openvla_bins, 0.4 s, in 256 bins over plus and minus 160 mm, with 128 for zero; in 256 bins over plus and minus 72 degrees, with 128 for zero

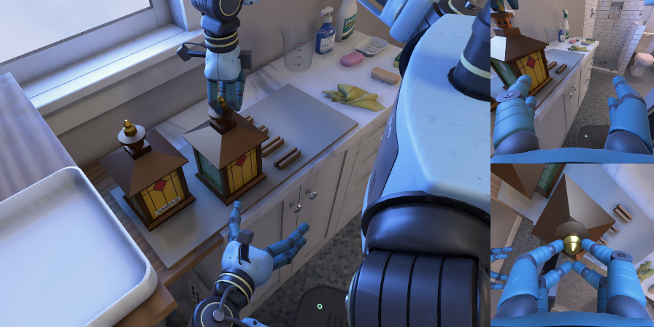R -34 -126 708, 6 66 74, 22 -74 64, 21, tips 17 -18 131, 19 19 131, -19 7 127, -19 -7 128. L 43 115 631, 41 -52 75, 91 27 -31, 112, tips 19 66 131, 19 -66 131, -19 -66 131, -19 66 131. Base. Camera 700, -6 -67 -74

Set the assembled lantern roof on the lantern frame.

129 103 111 129 124 131 121 129 116 128 128 139 128 128 147 131 128 109 131 128 128 128 128 128 128 255 128 128 128 128 128 128 128 128 128 128 128 128 128 128 128
